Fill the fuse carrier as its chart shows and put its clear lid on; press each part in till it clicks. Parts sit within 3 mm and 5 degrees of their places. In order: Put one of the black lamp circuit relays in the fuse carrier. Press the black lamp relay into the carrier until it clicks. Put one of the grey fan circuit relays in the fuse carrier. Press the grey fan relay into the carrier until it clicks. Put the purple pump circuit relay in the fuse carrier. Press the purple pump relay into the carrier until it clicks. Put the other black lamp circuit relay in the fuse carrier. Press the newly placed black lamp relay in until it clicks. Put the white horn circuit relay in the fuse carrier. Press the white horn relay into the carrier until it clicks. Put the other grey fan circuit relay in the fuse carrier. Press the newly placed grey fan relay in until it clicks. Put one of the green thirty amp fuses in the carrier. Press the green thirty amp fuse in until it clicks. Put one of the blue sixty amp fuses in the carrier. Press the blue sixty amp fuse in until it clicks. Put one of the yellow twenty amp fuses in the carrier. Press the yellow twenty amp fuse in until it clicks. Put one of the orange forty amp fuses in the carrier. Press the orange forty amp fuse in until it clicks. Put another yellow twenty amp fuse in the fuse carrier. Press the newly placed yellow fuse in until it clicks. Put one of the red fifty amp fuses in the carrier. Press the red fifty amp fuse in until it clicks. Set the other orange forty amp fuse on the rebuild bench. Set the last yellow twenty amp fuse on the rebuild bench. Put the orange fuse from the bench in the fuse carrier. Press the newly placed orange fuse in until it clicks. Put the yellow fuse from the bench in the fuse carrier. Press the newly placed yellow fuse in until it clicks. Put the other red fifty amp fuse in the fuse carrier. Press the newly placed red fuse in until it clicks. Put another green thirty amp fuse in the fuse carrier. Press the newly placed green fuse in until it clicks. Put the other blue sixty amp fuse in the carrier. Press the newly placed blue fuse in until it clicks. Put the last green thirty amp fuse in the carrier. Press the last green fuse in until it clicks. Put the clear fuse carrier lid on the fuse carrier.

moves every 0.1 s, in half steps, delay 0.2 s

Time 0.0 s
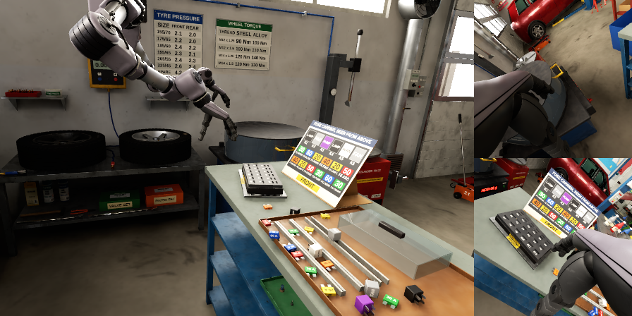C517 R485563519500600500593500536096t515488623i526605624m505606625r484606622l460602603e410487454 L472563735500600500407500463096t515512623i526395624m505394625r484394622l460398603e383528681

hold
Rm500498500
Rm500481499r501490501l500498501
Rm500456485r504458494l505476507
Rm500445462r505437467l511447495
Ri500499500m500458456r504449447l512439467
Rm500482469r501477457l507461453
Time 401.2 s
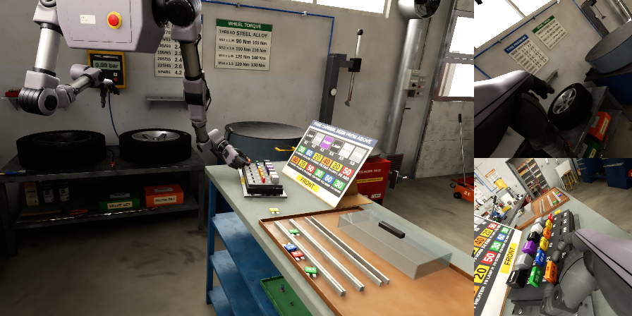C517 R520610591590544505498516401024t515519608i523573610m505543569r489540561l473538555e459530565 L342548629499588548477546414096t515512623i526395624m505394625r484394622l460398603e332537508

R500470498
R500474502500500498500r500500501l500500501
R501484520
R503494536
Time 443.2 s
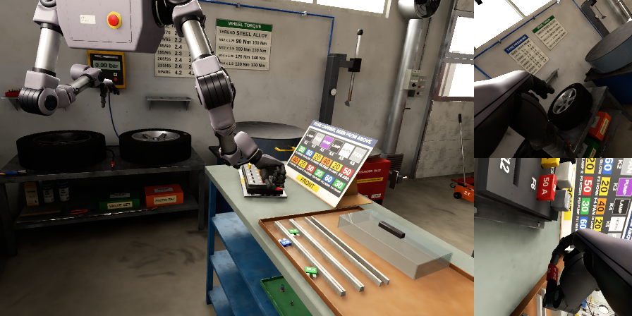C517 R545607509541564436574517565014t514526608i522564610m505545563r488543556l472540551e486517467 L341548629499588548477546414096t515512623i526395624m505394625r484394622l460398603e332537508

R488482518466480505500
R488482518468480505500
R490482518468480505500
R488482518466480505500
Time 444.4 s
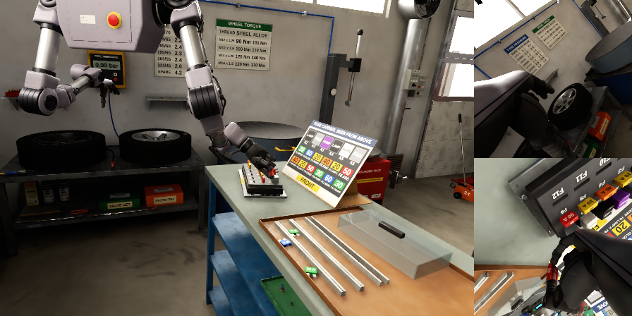C517 R540594520567521429541570559014t514526608i522564610m505545563r488543556l472540551e479526475 L342548629499588548477546414096t515512623i526395624m505394625r484394622l460398603e332537508

R491488520467482509500
R489490522469482509500
R489490522467482509500
R489492522467482511500
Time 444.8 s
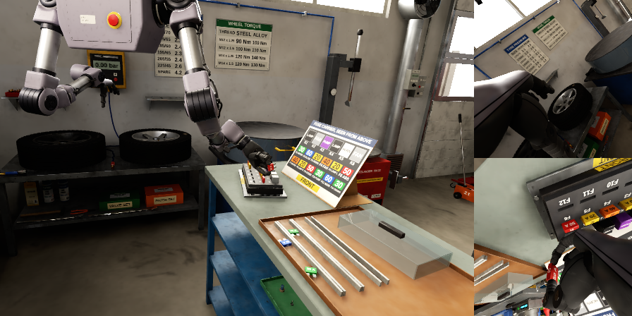C517 R538591524575510435529584546014t514526608i522564610m505545563r488543556l472540551e476529478 L342548629499588548477546414096t515512623i526395624m505394625r484394622l460398603e332537508

R489492524469482511500
R489494524469482511500
R489496522471484510500
R494498515481490507500
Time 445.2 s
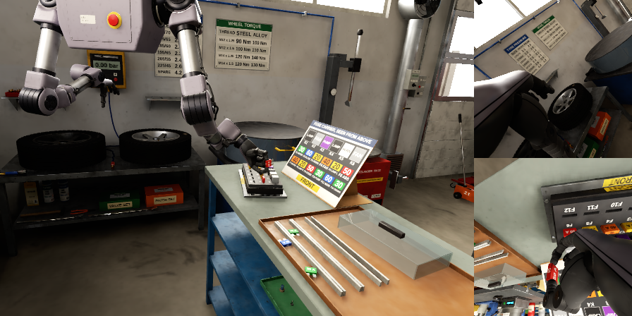C517 R536589529583501444517594528014t514526608i522564610m505545563r488543556l472540551e472533483 L342548629499588548477546414096t515512623i526395624m505394625r484394622l460398603e332537508

hold
hold
hold
R495500509489492506500
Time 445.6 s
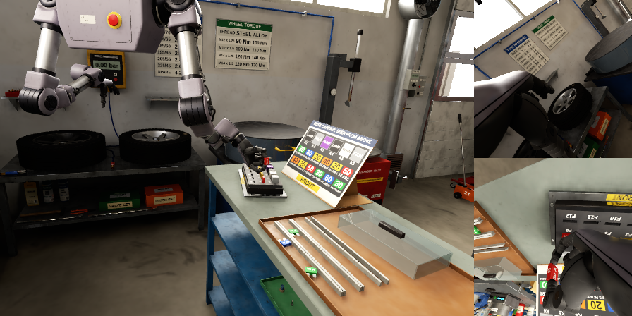C517 R535588533587498451511598516014t514526608i522564610m505545563r488543556l472540551e470535486 L342548629499588548477546414096t515512623i526395624m505394625r484394622l460398603e332537508

R493498519475484512500
R490500526470482514500
R490500528470482514500
R488502526469482513500
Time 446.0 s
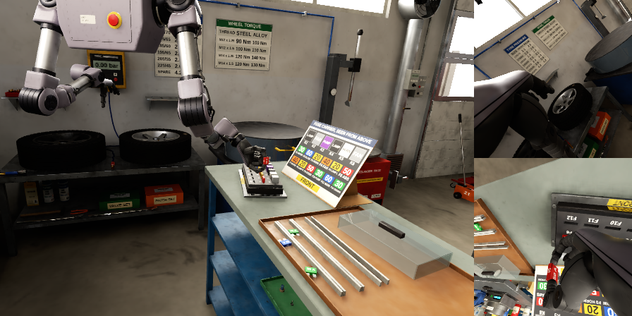C517 R534588535590498456506599509014t514526608i522564610m505545563r488543556l472540551e469535487 L342548629499588548477546414096t515512623i526395624m505394625r484394622l460398603e332537508

R488502528469482513500
R490504526470482514500
R490504528470482514500
R490506528470482514500
